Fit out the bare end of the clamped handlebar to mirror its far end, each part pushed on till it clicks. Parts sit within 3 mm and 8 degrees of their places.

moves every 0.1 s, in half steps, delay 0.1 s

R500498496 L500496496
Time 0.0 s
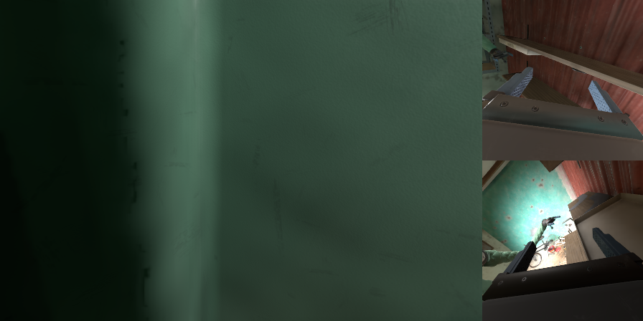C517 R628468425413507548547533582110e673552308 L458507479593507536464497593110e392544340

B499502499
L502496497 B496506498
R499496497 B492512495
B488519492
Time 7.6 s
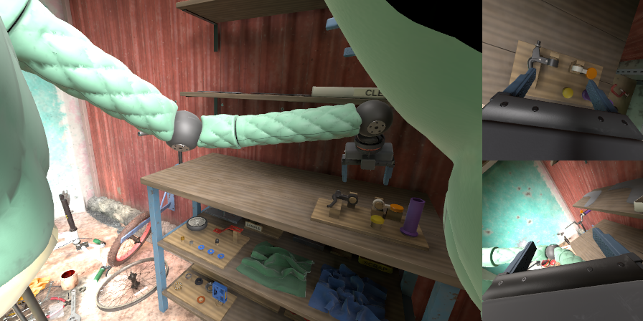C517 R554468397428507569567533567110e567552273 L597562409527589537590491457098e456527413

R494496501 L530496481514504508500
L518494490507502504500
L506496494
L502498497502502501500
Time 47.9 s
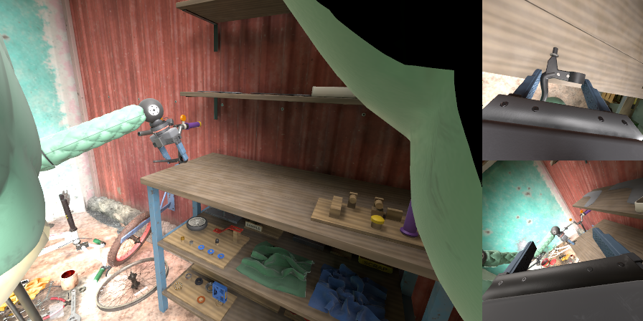C517 R553468398428507569567533567110e567552273 L433569473536592515586473457078e322553384

L393496544518500513500
L398494543519500512500
L396492542519500512500
L396488542517500511500
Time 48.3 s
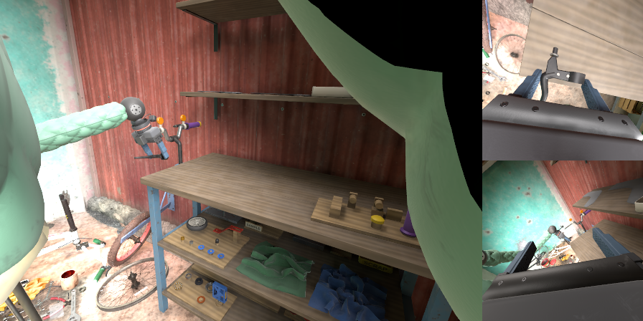C517 R553468398428507569567533567110e567552273 L410569483528592527588486455078e308545380

L398482543515500509500
L400478544515500507500
L404468541515500507500
L409458540513502506500e473478490
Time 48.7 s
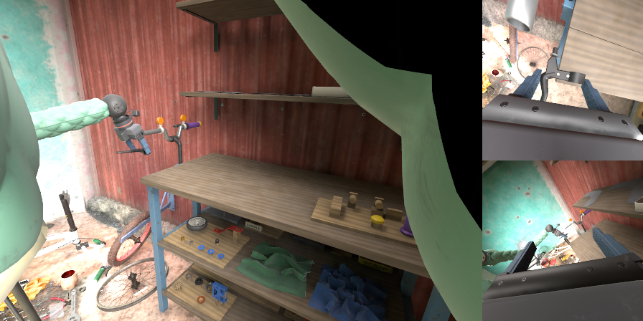C517 R553468398428507569567533567110e567552273 L388564493523590537588496453078e298538375

L425450533511504502500
L445448525509504501500
L464452516507504500500
L479462508
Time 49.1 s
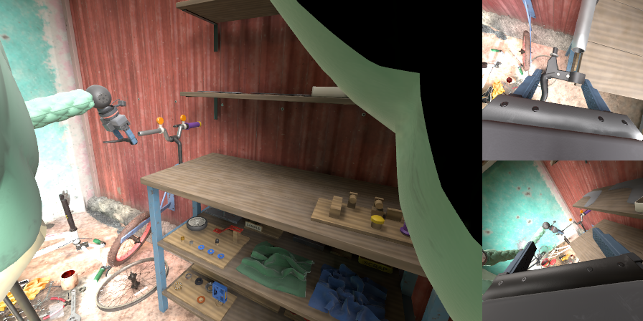C517 R553468398428507569567533567110e567552273 L375555499524587542587500450078e294534373

L491474504
L497482501502500501500
L499490497
L499492497
